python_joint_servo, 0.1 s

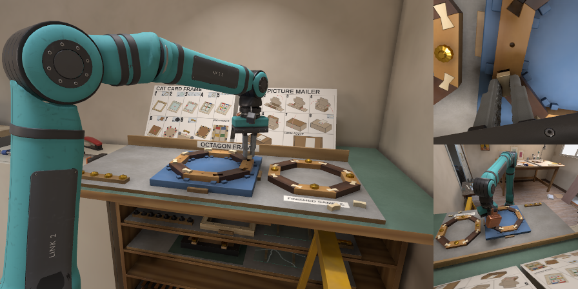R joints 16 5 95 0 80 -50, 680 -180 75, 0 0 -100, -56 83 0, 13. Base. Camera -138 -460 338, 87 42 -26, 44 -90 1
arm.servo_j([0.283, 0.082, 1.656, -0.001, 1.400, -0.878])
arm.gripper.move(0.013)
base.move(0.000, 0.000, 0.000)

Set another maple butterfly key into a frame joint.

arm.servo_j([0.284, 0.082, 1.666, -0.002, 1.391, -0.878])
arm.gripper.move(0.000)
